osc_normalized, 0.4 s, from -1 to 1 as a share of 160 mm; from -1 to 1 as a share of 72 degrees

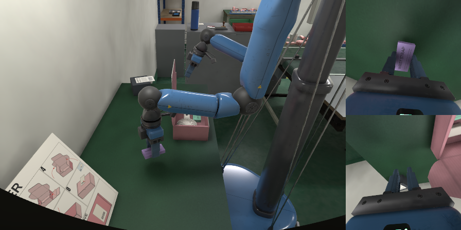R 421 -198 160, 39 8 -92, -21 98 0, 22. L 398 356 86, 1 0 -100, -71 70 -1, 38. Base. Camera 131 895 648, 27 -78 -56, -95 -33 -1

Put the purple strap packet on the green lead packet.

[0.000, 0.000, 0.000, 0.000, 0.000, 0.000, 0.52, -0.518, -0.288, 0.146, 0.002, -0.001, -0.284, 0.35, 0.000, 0.000, 0.000]
